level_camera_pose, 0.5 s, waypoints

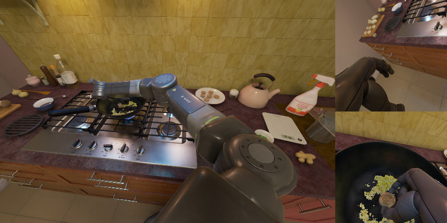R -295 473 590, -25 95 17, 56 0 83, 17, tips 16 24 125, 15 69 125, 7 44 69, -10 41 61, -22 40 56. L -484 346 -21, 0 100 0, 72 0 -70, 68, tips 15 -5 125, 24 -88 125, 7 -89 126, -10 -41 66, -22 -39 59. Base. Head -46 42. Camera 569, 0 67 74, 100 0 0
R426618398475595517556500583017t500500500i500500500m500500500r500500500l500500500 L379587245500600500572500430068t500500500i500500500m500500500r500500500l500500500 B500500500 E500500

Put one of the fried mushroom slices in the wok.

R425626398475595517556500583002t500504499i500497499 L379586245500600500572500430068m500499500r500499500l500500499
